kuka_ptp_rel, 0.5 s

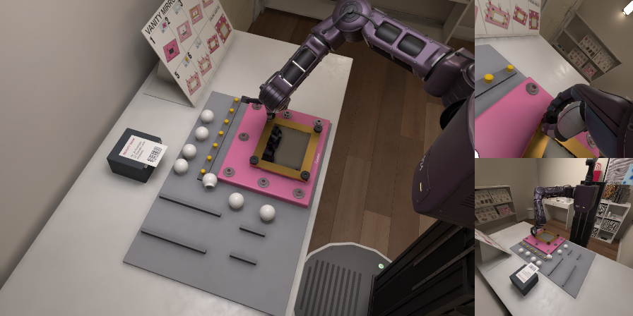R joints 94 34 -133 92 72 -81 154, 490 -271 65, 0 0 -100, 0 -100 0, 20, tips 13 22 104, 20 55 105, 5 55 105, -8 36 47, -18 35 43. Torso joints 703. Base. Camera 374 517 943, 15 -55 -82, -95 -32 4

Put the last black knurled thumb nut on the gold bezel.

PTP_REL {A1 2.76, A2 0.89, A3 -3.90, A4 4.73, A5 -4.90, A6 4.36, A7 -3.75}
GRIP(26.7)
SET_thumb({thumb_x 0.2, thumb_y -6.3, thumb_z 0.7})
SET_index({index_x -0.2, index_y 4.9, index_z 0.6})
SET_middle({middle_x 0.1, middle_y 5.2, middle_z 0.7})
SET_torso({t1 -1.2})
